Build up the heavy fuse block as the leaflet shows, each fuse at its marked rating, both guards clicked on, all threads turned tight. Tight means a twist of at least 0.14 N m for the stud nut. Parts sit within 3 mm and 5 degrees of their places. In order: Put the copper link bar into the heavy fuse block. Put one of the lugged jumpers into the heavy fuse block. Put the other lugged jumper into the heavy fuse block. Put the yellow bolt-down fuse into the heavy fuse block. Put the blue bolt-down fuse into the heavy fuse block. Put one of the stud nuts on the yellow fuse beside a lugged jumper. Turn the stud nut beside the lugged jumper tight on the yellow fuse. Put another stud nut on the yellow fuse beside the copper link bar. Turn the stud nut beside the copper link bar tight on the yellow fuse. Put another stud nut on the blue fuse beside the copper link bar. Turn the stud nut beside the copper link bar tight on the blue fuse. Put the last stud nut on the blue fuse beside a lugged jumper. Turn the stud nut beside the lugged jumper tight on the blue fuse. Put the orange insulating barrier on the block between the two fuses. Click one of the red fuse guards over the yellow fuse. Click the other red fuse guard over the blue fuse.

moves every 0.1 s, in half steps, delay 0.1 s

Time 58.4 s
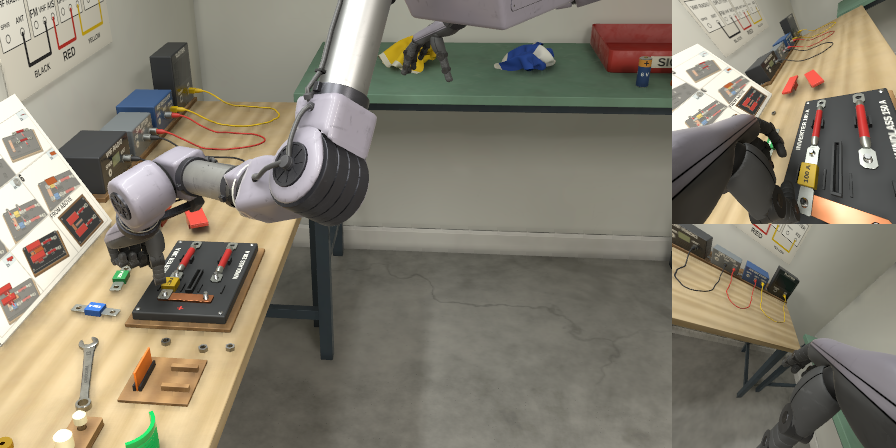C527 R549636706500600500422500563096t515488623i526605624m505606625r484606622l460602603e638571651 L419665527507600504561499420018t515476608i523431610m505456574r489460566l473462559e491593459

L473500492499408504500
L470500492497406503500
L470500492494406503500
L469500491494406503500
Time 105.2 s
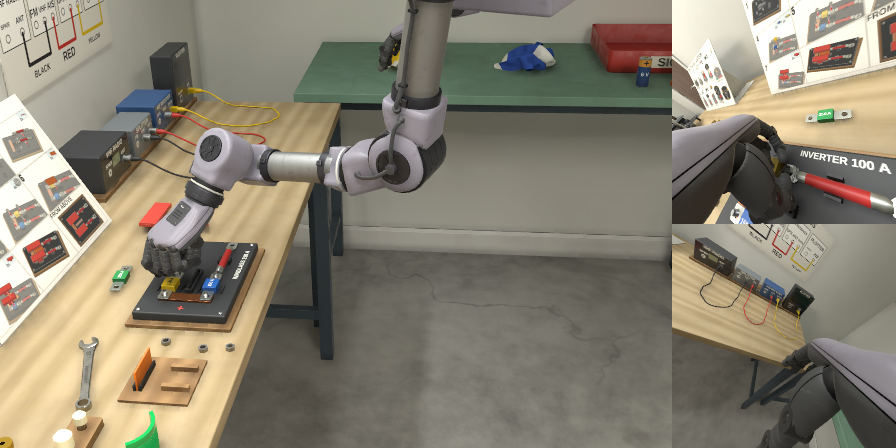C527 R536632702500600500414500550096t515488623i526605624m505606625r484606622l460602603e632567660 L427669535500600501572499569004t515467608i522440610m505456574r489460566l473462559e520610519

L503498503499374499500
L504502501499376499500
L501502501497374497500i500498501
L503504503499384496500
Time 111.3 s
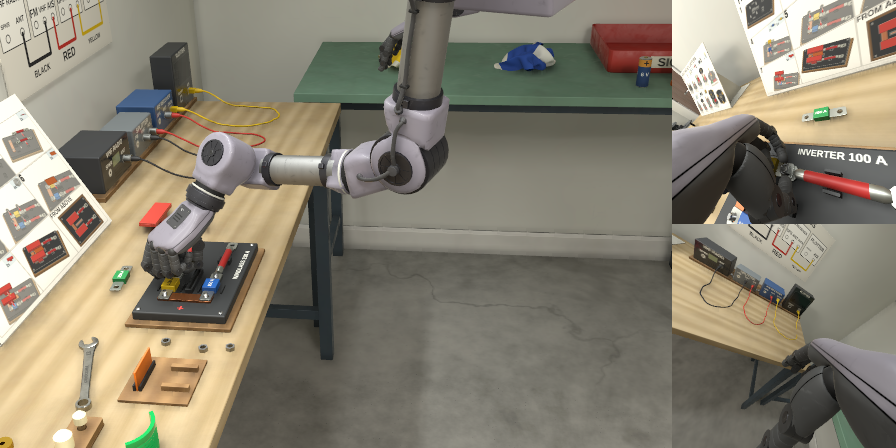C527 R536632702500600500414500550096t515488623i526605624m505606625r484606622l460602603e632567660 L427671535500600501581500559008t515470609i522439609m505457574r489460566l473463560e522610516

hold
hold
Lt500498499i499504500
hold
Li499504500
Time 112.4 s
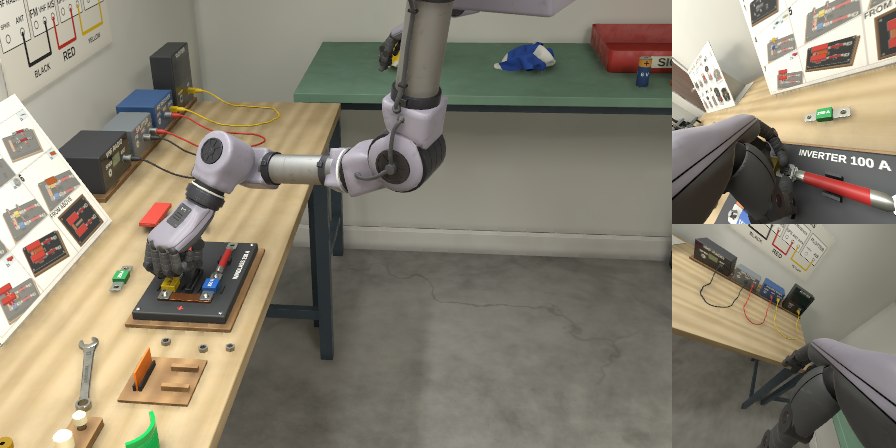C527 R536632702500600500414500550096t515488623i526605624m505606625r484606622l460602603e632567660 L427670535500600500580500560005t515470609i522444609m505457572r489460565l473462558e522610518

Lt507463474i498529473m500500497r500500497l500500498
Li498530472m500500497l500500498
Lm500500497r500500497l500500498
Lm500500497r500499497l500500498
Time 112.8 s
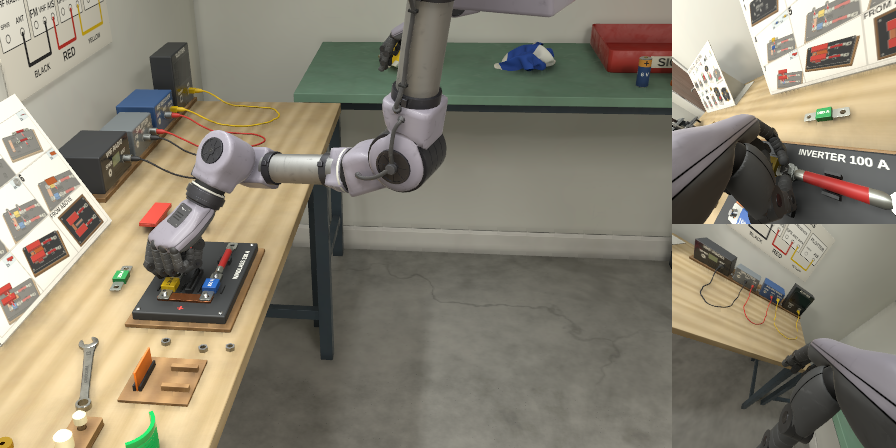C527 R536632702500600500414500550096t515488623i526605624m505606625r484606622l460602603e632567660 L427670535500600500580500560004t515469610i522443610m505457569r489460561l473462555e522610518

Lt507465473m500500497l500499498
Lm500500497r500499498l500499498
Lr500499498l500499498
Lm500499498
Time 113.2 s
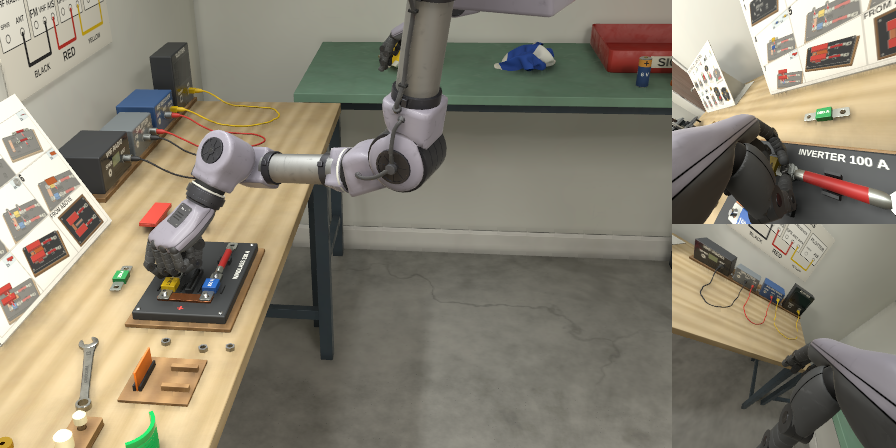C527 R536632702500600500414500550096t515488623i526605624m505606625r484606622l460602603e632567660 L427670535500600500580500560004t515469610i522443610m505456564r488459558l473462553e522610518

Lr500499499l500499499
Lm500499499r500499499
Ll500499499
Ll500499499
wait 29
L496500499500508500500
L496500499500518500500
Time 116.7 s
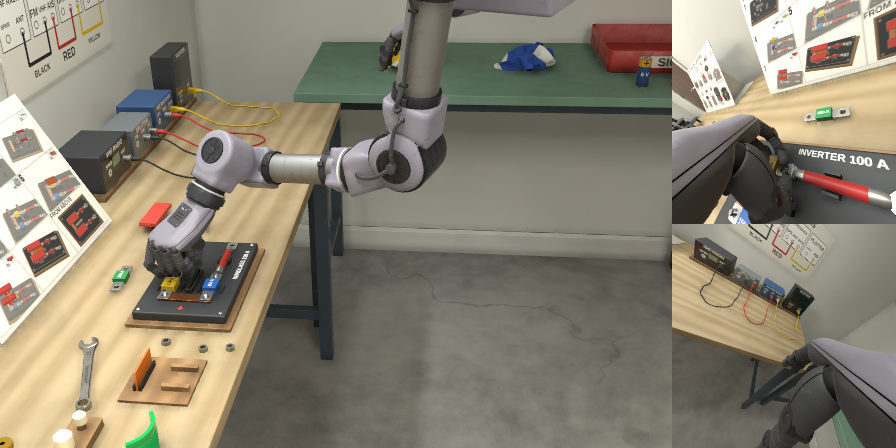C527 R536632702500600500414500550096t515488623i526605624m505606625r484606622l460602603e632567660 L427670535500600500580500560005t515468610i522442610m505455563r488457556l472460551e522610518

L496502499500548500500
L494502497500580500500t507465473
L494502497500598500500
L494500497501604501500
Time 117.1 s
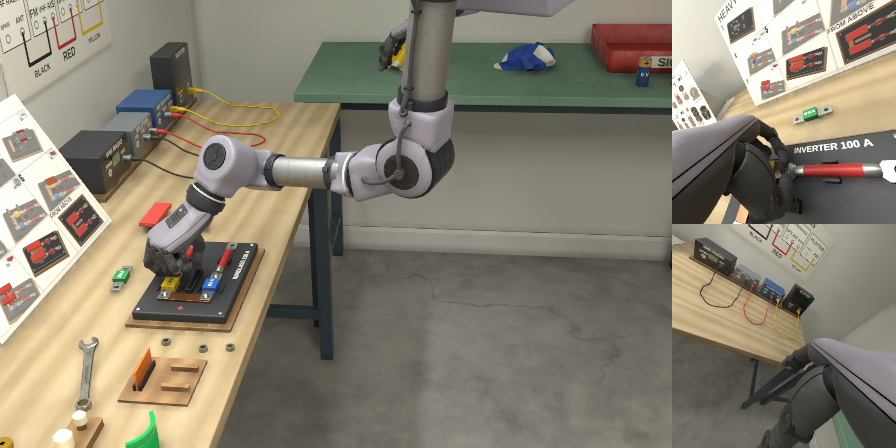C527 R536632702500600500414500550096t515488623i526605624m505606625r484606622l460602603e632566660 L427670535501600500595499532004t516468609i522443610m505455563r488457556l472460551e525611512

L494500500501606501500
L496500501500604503500
L496500501500572503500t506468476
L497500503501532501500
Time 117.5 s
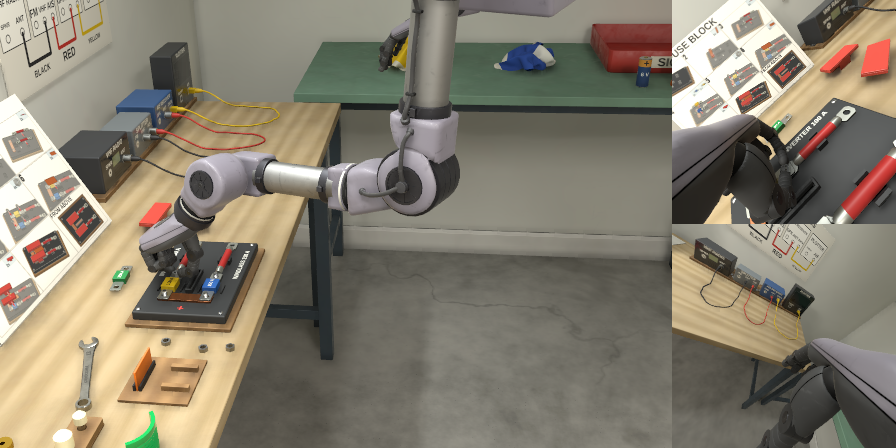C527 R536632702500600500414500550096t515488623i526605624m505606625r484606622l460602603e632566660 L427670535501600499592499461002t517466609i522442610m505455563r488457556l472460551e523611497

L497500503
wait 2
Lt503472480i498528476
L497498503t501487493i499514492
Lt500501500i500500501
Li500499500
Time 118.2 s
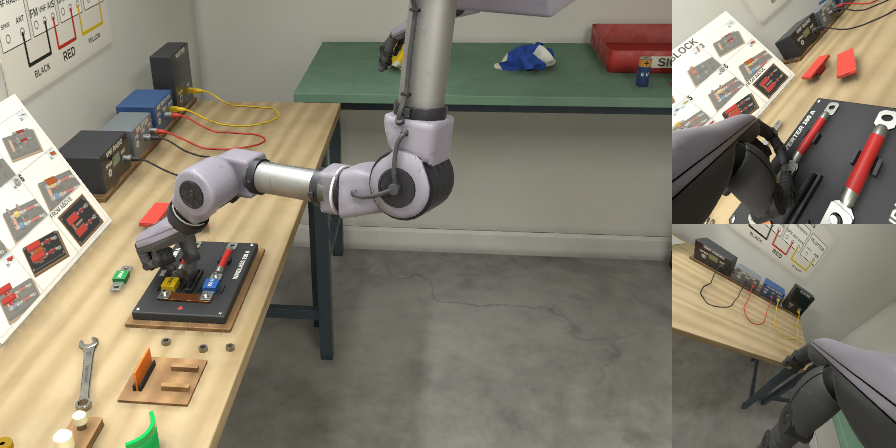C527 R536632702500600500414500550096t515488623i526605624m505606625r484606622l460602603e632567660 L426670535500600500586500449002t517466609i522442610m505455563r488457556l472460551e521610494

L499492501i500498500
L500488500t500500499i500498500
L500484500t500502500i500497500
L501486501t500503500i500497500m500500501r500500501l500500501
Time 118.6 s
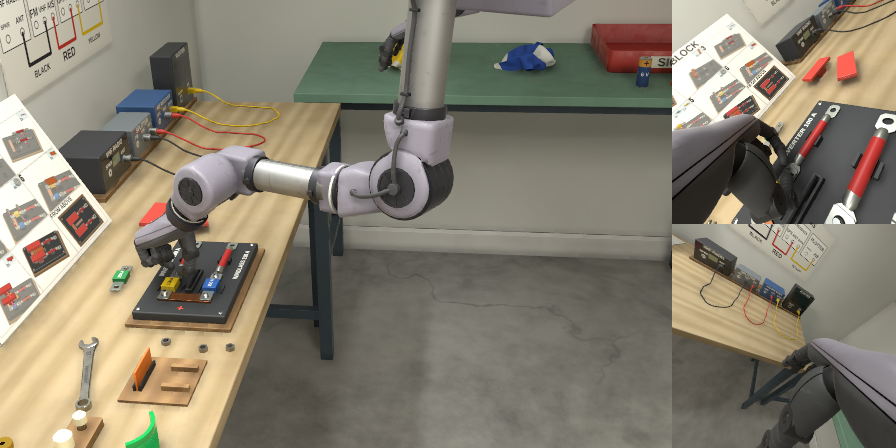C527 R536632702500600500414500550096t515488623i526605624m505606625r484606622l460602603e632567660 L426669535500600500586500448005t517468609i522441610m505455563r488457556l472460551e521610493

L500488500t499502500m500501505r500501505l500501504
Lt499500500m500502507
L500498500m500501508r500501505l500501504
Lt499499500m500500506r500501505l500501504
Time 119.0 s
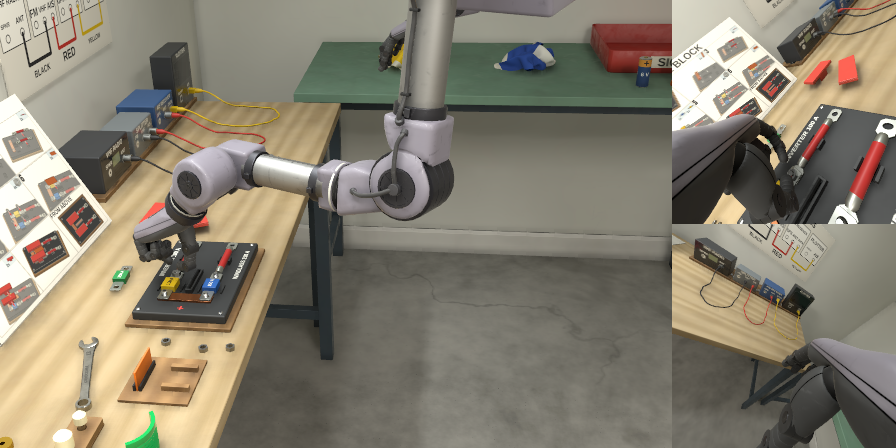C527 R536632702500600500414500550096t515488623i526605624m505606625r484606622l460602603e632567660 L426666535500600500586500448007t517470609i522438610m505457567r488458560l472461554e521610493

Lr500501505l500501504
Lm500500502r500501504l500501504
L500500494500498500500t500501500i500498500
L502494465500484500500t500502500m500500501
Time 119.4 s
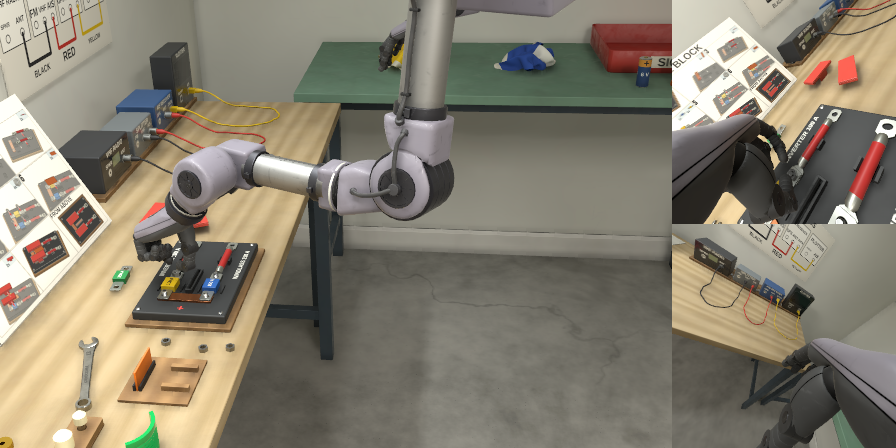C527 R536632702500600500414500550096t515488623i526605624m505606625r484606622l460602603e632567660 L426666535500600500586500448007t516469609i522438610m505457573r489459565l473462558e521610493

L506488428500468500500
L508490395500454500500
L508496384500448500500
L508500381500446500500
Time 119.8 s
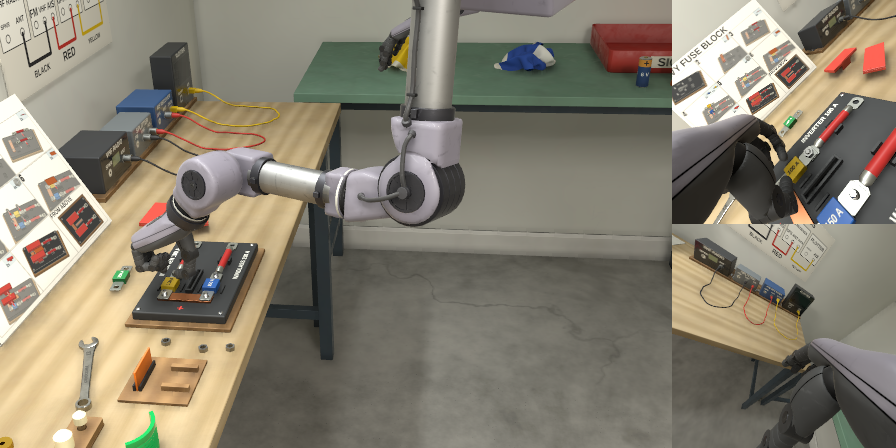C527 R536632702500600500414500550096t515488623i526605624m505606625r484606622l460602603e632566660 L427665522500600500594500467009t516471609i522436610m505457574r489460566l473462560e524608483

L506504386500446500500
L506520411499458501500
L504536443499474501500
L503534475500488500500
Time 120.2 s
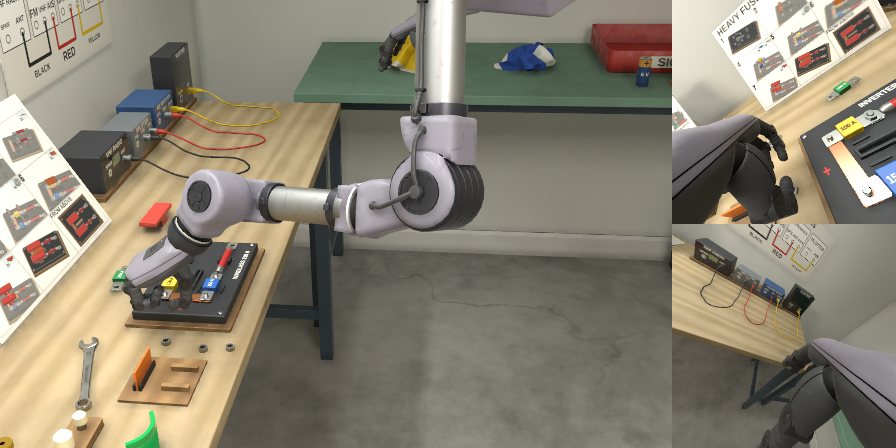C527 R536632702500600500414500550096t515488623i526605624m505606625r484606622l460602603e632566660 L428666499500600500600500502009t516471609i522436610m505457574r489460566l473462560e527603469

L500520492
L499508499
hold
L501502501
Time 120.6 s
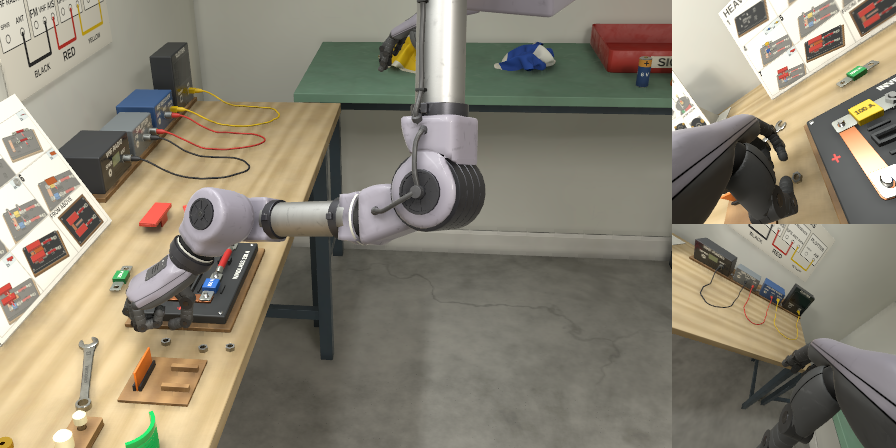C527 R536632702500600500414500550096t515488623i526605624m505606625r484606622l460602603e632567660 L428671496500600500600500507010t516471609i522436610m505457574r489460566l473462560e527603469

hold
hold
hold
L500514500499496499500
L500526500499492499500
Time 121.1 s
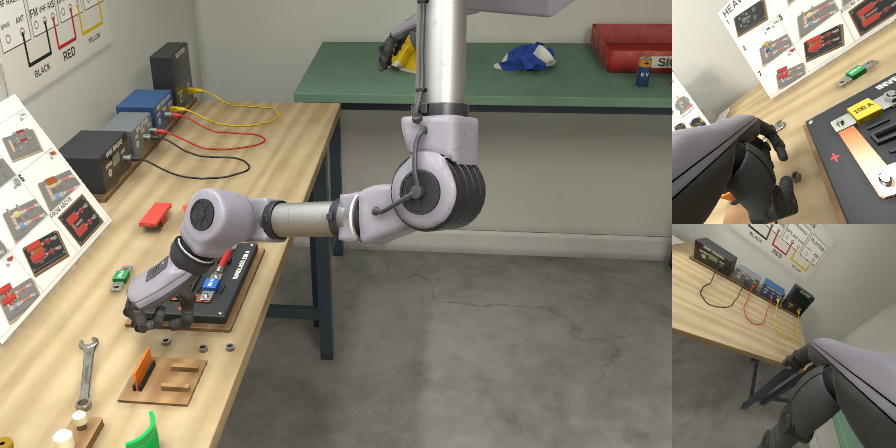C527 R536632702500600500414500550096t515488623i526605624m505606625r484606622l460602603e632567660 L429671496500600500600500507010t516471609i522436610m505457574r489460566l473462560e527603469

L500528503
L500520500
L500514500
L500510500
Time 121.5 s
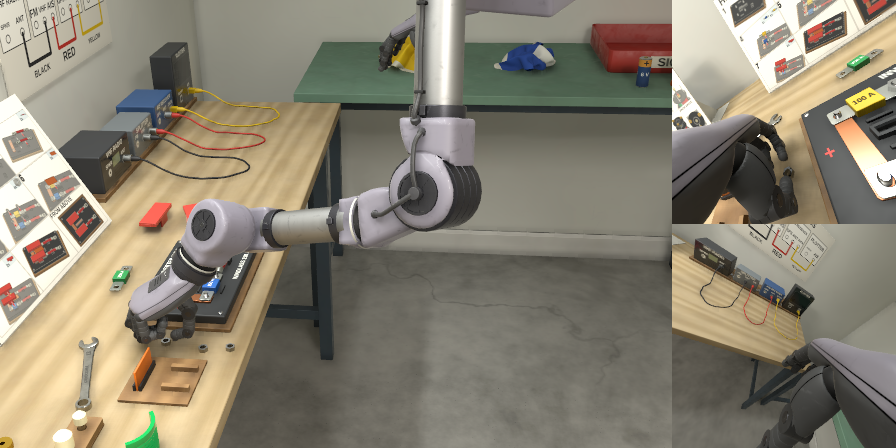C527 R536632702500600500414500550096t515488623i526605624m505606625r484606622l460602603e632567660 L429676496501600500599499510010t516471609i522436610m505457574r489460566l473462560e527605473

hold
hold
hold
Lt500495500i500504500
Lt500494500i500506500
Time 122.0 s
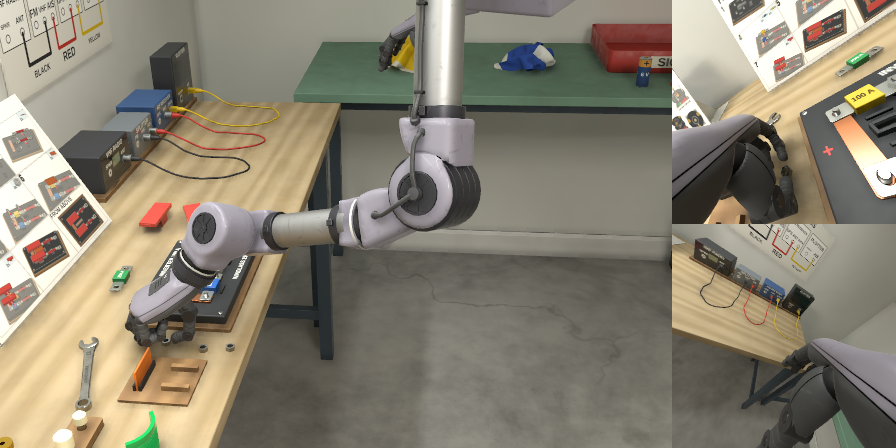C527 R536632702500600500414500550096t515488623i526605624m505606625r484606622l460602603e632567660 L429677497500600500599500510009t516471609i522436610m505457574r489460566l473462560e527605473

hold
Li500506499
Lt500498500i500506500
Lt500502499i500501499
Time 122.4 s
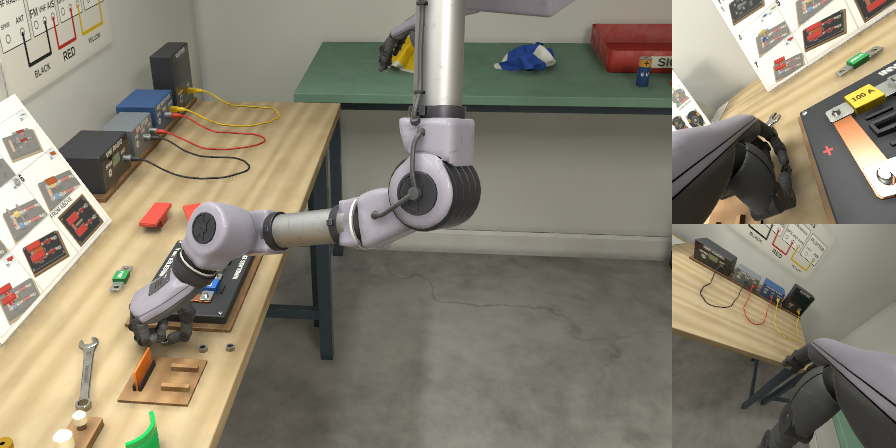C527 R536632702500600500414500550096t515488623i526605624m505606625r484606622l460602603e632567660 L429677496500600500599500510001t516466609i522443610m505457574r489460566l473462560e527605473

Lt501498498i500502498m500500498r500500498l500500498
L501502499t501497497i500502497m500500497r500500497
Lt501496498i500505498m500500497l500500497
Lm500500497r500500497
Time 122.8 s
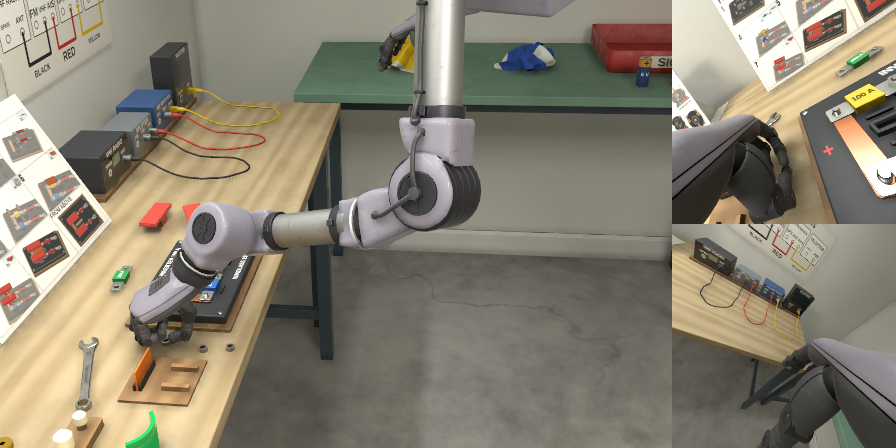C527 R536632702500600500414500550096t515488623i526605624m505606625r484606622l460602603e632567660 L429677496501600500599500510001t516466608i522444609m505457572r489460564l473462558e527605473

Lt500495499m500500497r500500497l500500498
Lm500500497l500500498
Lt500495498m500500497r500500497l500500498
L500494500
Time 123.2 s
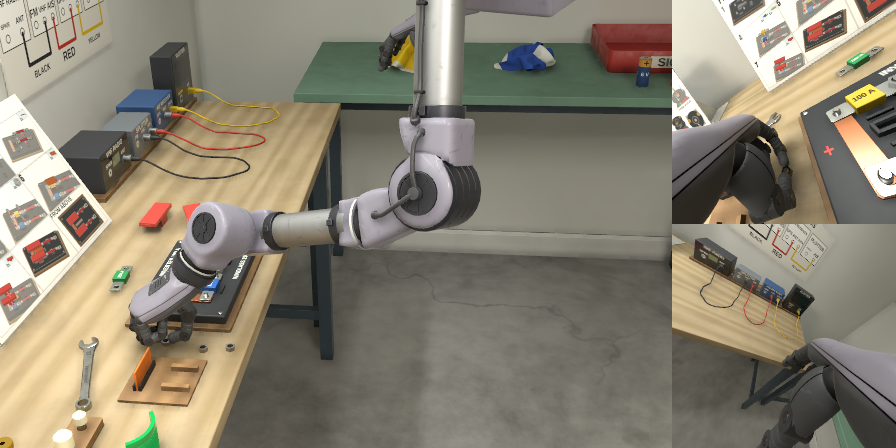C527 R536632702500600500414500550096t515488623i526605624m505606625r484606622l460602603e632567660 L429677496500600500599500510001t516466608i522444610m505457568r489460561l473462555e527605473

L500484500m500500497r500499497l500499498
L500462503500494500500
L498436507500484500500m500500497r500499498l500499498
L497432517500464500500
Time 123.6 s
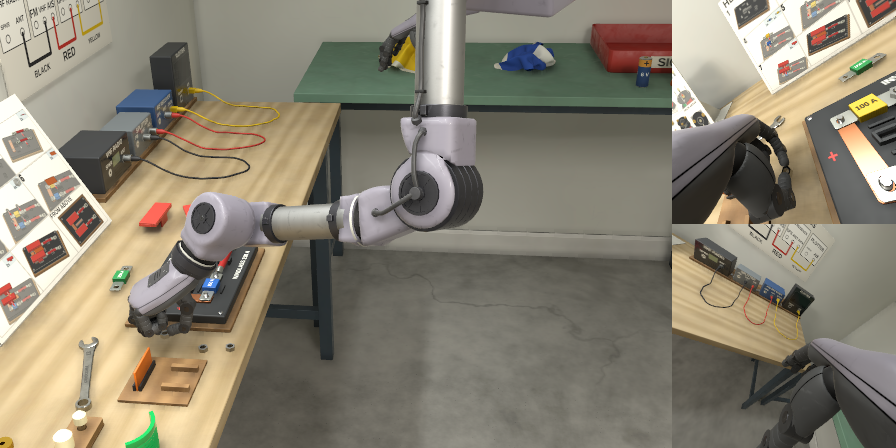C527 R536632702500600500414500550096t515488623i526605624m505606625r484606622l460602603e632567660 L429672497501600500599500513001t515466608i522444610m505457565r488459557l473461553e527604472

L497454525500438500500
L497480534500420500500t501495498i500505497m500499499r500499499l500499499
L495492538499414501500
L495496535497416500500
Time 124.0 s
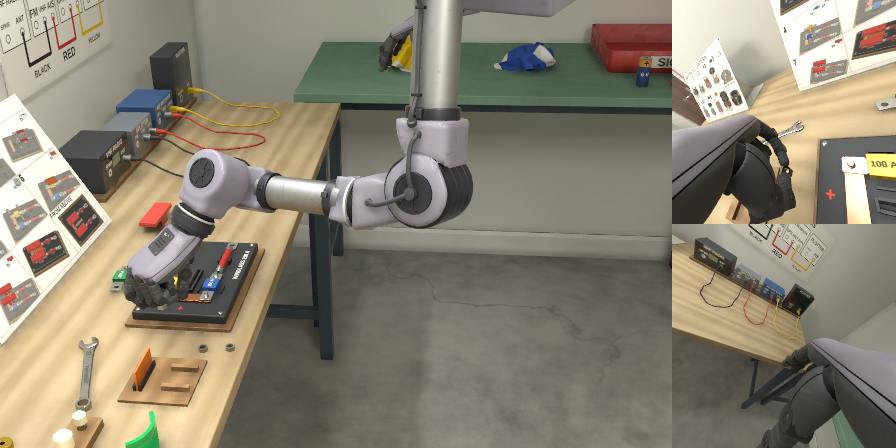C527 R536632702500600500414500550096t515488623i526605624m505606625r484606622l460602603e632567660 L428663502500600500583500555001t515466608i522444610m505456563r488458556l472460552e526608482

L495496535499414499500
L495496535499414499500
L494496537499414499500
L496496537499414499500
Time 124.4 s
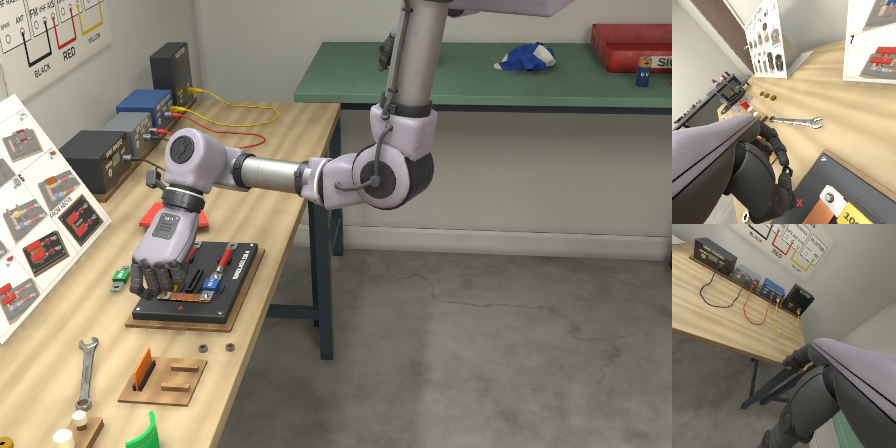C527 R536632702500600500414500550096t515488623i526605624m505606625r484606622l460602603e632567660 L427662509500600500537500593001t515466608i522444610m505456563r488457556l472460551e516610503

L496496537500414500500
L495498535500416500500
L495496535499414499500
L494502531499424499500
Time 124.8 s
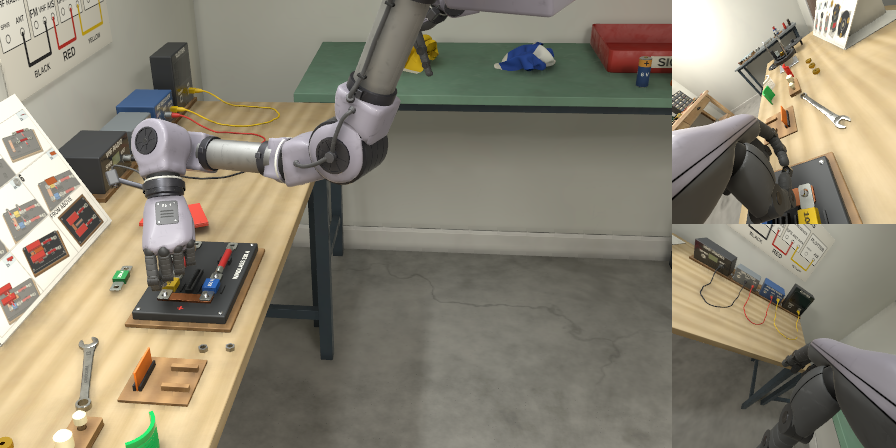C527 R536632702500600500414500550096t515488623i526605624m505606625r484606622l460602603e632567660 L427662516500600500477500597001t515466609i522444610m505456563r488457556l472460551e500606516

L495512524499438499500
L500520514499460499500
L500516508500482500500
L500512503
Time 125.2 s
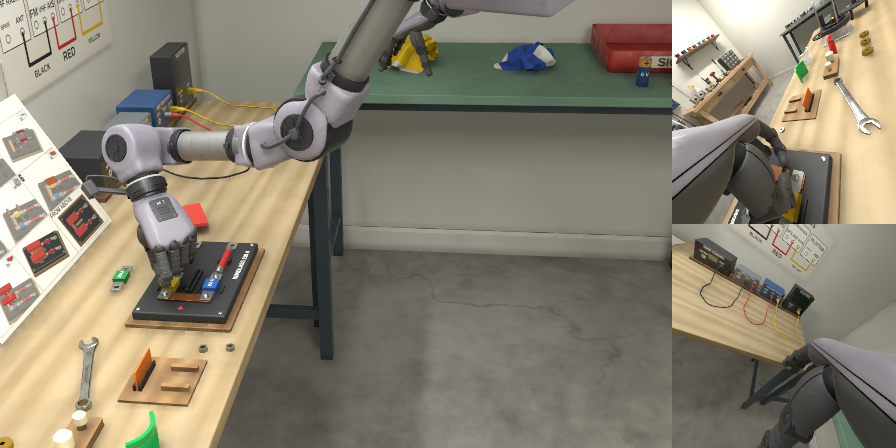C527 R536632702500600500414500550096t515488623i526605624m505606625r484606622l460602603e632567660 L426664520500600499442501581001t515466609i522444610m505456563r488457556l472460551e488600522

L500508500
hold
L500502500
hold
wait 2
